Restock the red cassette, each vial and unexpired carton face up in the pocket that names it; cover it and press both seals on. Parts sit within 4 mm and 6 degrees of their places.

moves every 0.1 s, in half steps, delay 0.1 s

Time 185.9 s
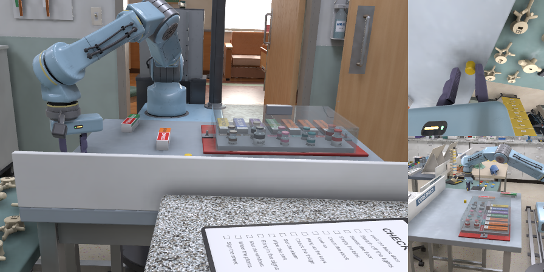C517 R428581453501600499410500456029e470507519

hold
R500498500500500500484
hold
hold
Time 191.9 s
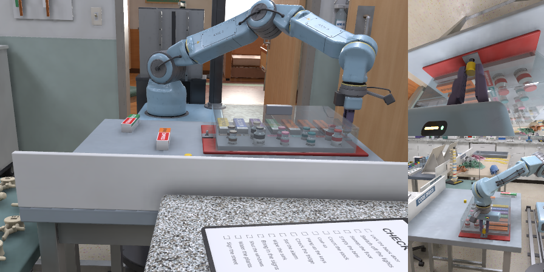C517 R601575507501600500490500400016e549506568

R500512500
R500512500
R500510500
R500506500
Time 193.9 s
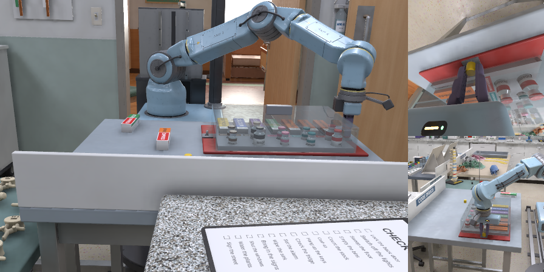C517 R601579508502600500490500400016e550507568

R498496500
hold
hold
R500500500
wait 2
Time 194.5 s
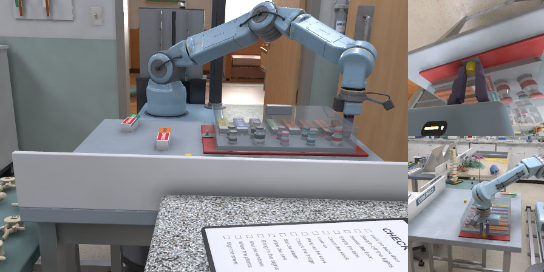C517 R601579508501600500490500400016e550507568

hold
R500500500500500500512
hold
hold
hold
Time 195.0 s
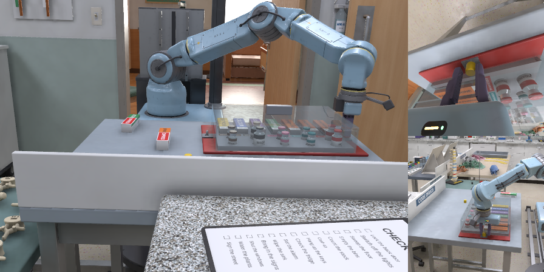C517 R601579508501600500490500400029e550507568

hold
R498496500
R498492498
R498476496
R498460496
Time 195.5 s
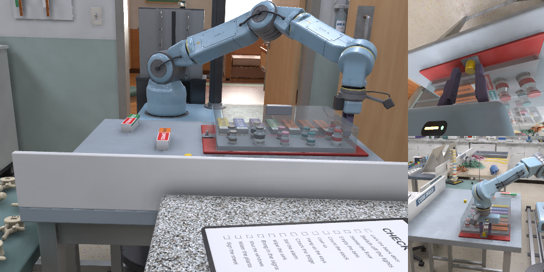C517 R601577507501600500490500400029e550507568

R494434498
R490416496
R476408489
R461412482
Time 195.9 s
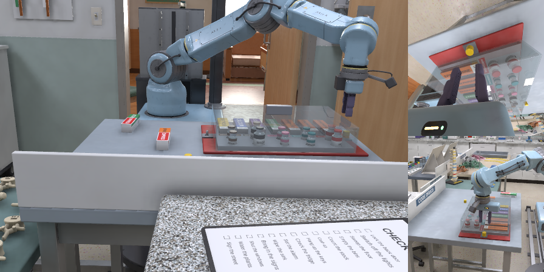C517 R599562506501600500490500400029e547501568

R441422474500498500500
R427438467
R415460462
R408476460500498500500
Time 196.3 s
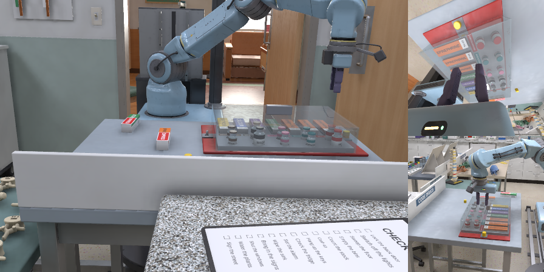C517 R585546500501600500491500400029e539491566

R406490458
R404496458500498502500
R406500458
R404500458500498500500
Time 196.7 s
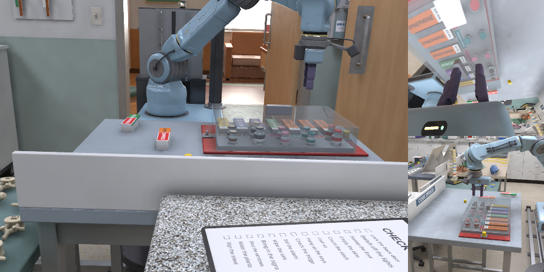C517 R565544491501600500493500400029e530484564

R404500458
R406500458500498500500
R404500456
R404500458500498500500
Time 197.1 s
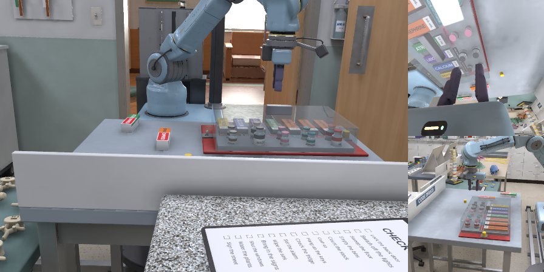C517 R543544481501600500495500400029e522480559

R404502458
R404502458498498500500
R404504458
R406508460500498500500
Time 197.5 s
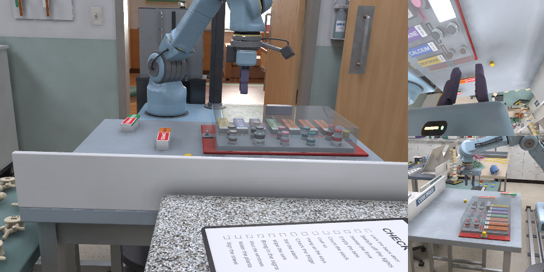C517 R522544472501600499496499400029e513479553

R408522460
R414538460500498500500
R427558467
R439576473500498502500
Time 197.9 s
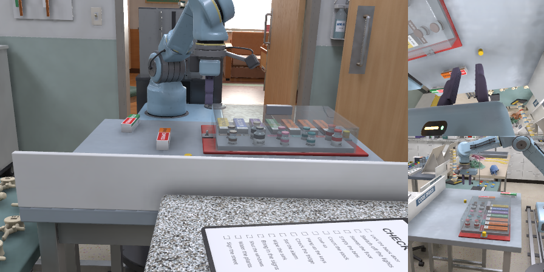C517 R503551463501600499498499400029e505482544

R457584482
R470590489
R486576493
R496556498
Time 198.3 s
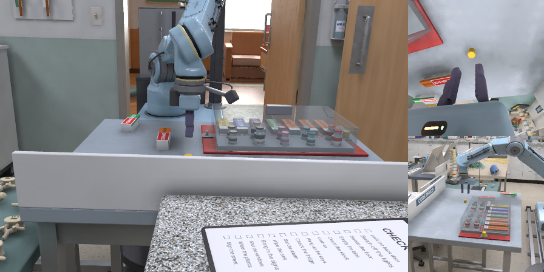C517 R494569460500600499498499400029e503489537

R500530500
hold
hold
hold
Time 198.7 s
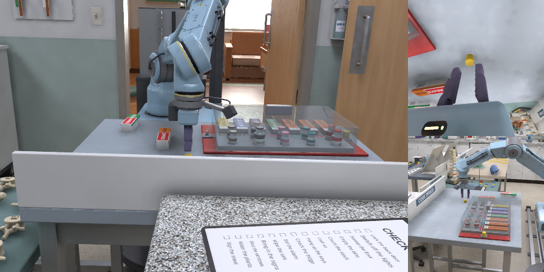C517 R494575459500600499498499400029e504493534

hold
R500514502
R500528502
R500534502
R500530502
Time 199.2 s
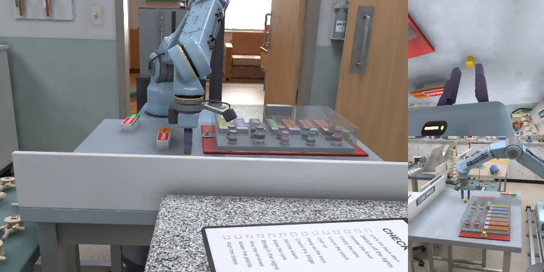C517 R494578460500600499498499400029e504494534

R500518502
hold
hold
R500500500500500500485
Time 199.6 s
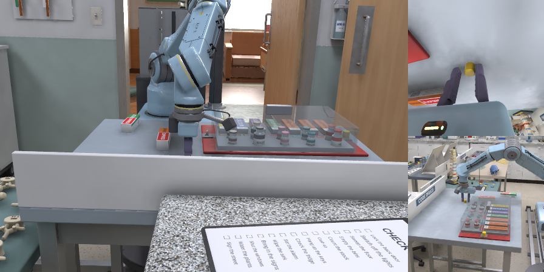C517 R494582460500600499498499400029e505496533

hold
hold
hold
R500496500
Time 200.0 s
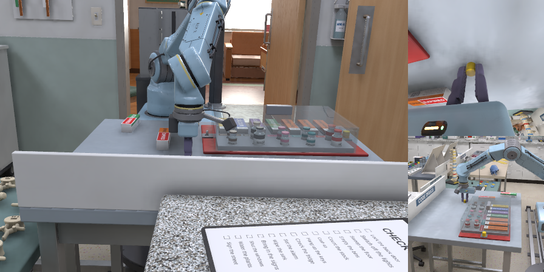C517 R494582460500600499498499400017e505496533

R500478502500500500495
R502456508
R509442532500498500500
R516440561
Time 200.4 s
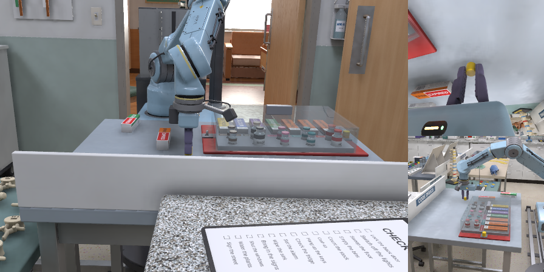C517 R494575462500600499498499400017e504493535

R523456585500498500500
R526476599
R528490605502498500500
R528500605502496500500
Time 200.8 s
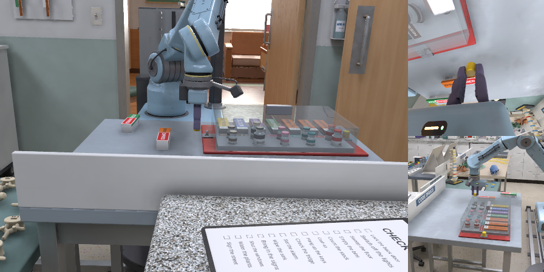C517 R499567481501600499500499400017e507478550

R526508601
R524516593500498500500
R517524567
R511530536
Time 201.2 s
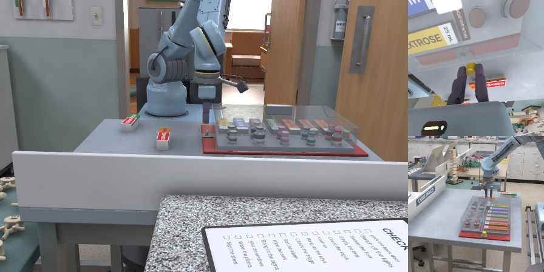C517 R504570502501600499502499400017e509469565

R503522514
hold
R500500500
hold
hold
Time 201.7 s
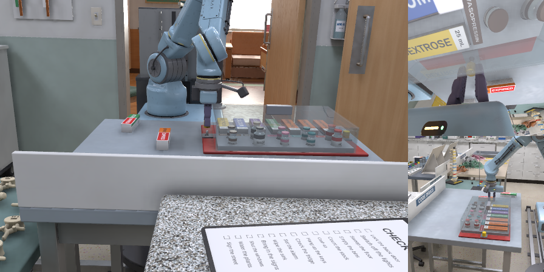C517 R505573505501600499502499400017e510468566

hold
R500502498500500500490
R500504498
R500506498
R500508500
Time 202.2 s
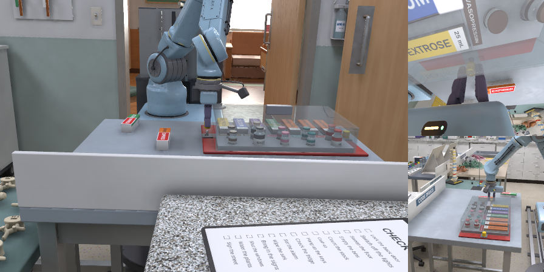C517 R505574505501600499502499400017e510469565

R500510500
R500512500
R500510500
R500510500
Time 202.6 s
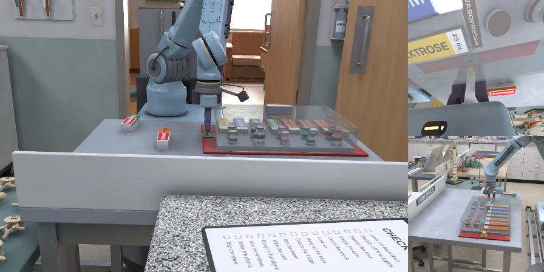C517 R505576505501600499502499400017e511470564

R500510500
R500510500
R500508500
hold
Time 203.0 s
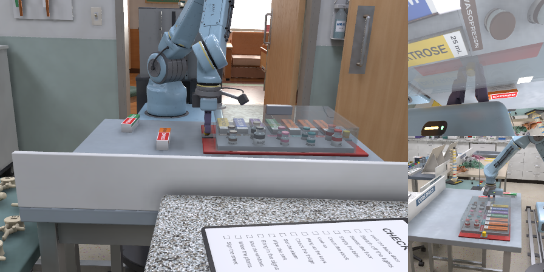C517 R505578505501600499502499400017e511471563

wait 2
R500504500
R500508500
R500510500
R500514500
R500516500
R500518500
R500520500
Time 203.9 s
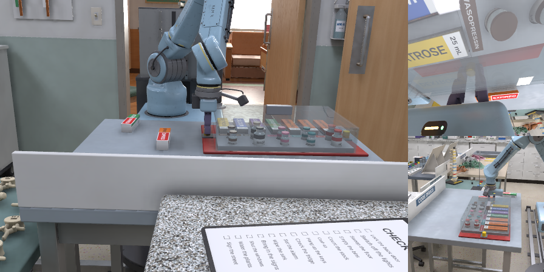C517 R505579505501600499502499400017e511471562

hold
hold
R500512500
R500508500
R500502500
